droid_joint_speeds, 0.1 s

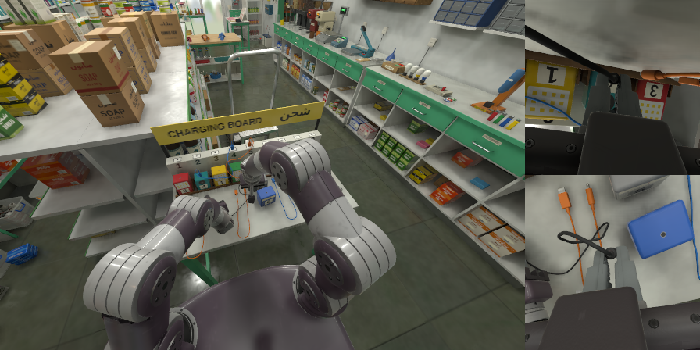R joints -13 3 53 83 -17 23 34, 493 -115 149, 34 -4 -94, -11 -99 0, 11. L joints -28 31 70 63 -130 50 -13, 550 79 29, 84 21 -49, -25 97 -1, 10. Torso joints 697. Base. Camera 19 -23 771, 64 -19 -75, -29 -96 0

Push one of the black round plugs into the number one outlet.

[0.00, 0.01, 0.00, -0.01, 0.01, 0.00, -0.01, 1.00, -0.09, -0.49, -0.02, 0.38, 0.77, 0.02, 0.19, 1.00, 0.000, 0.000, 0.000, 0.00]
